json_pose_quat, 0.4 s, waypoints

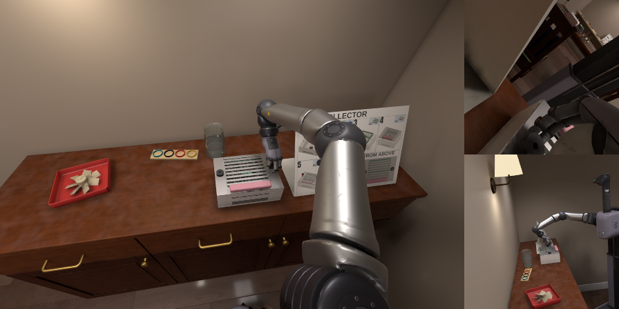R 414 -420 958, -1 0 -100, -92 38 1, 19, tips 14 23 105, 20 54 105, 6 55 105, -9 36 47. Base. Head -33 46. Camera 117 -49 1484, 58 -38 -72, -55 -83 0
{"arm": {"position": [0.414, -0.420, 0.958], "rotation": [0.003, 0.555, -0.832, -0.001], "gripper": 0.019, "thumb": [0.014, 0.023, 0.105], "index": [0.020, 0.054, 0.105], "middle": [0.006, 0.055, 0.105], "ring": [-0.009, 0.036, 0.047]}, "base": [0.000, 0.000, 0.000], "head": [-0.585, 0.798]}

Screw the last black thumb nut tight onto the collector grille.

{"arm": {"position": [0.415, -0.420, 0.958], "rotation": [0.000, 0.673, -0.739, 0.000], "gripper": 0.025, "thumb": [0.014, 0.019, 0.105], "index": [0.020, 0.058, 0.105], "middle": [0.006, 0.058, 0.105], "ring": [-0.009, 0.035, 0.047]}}
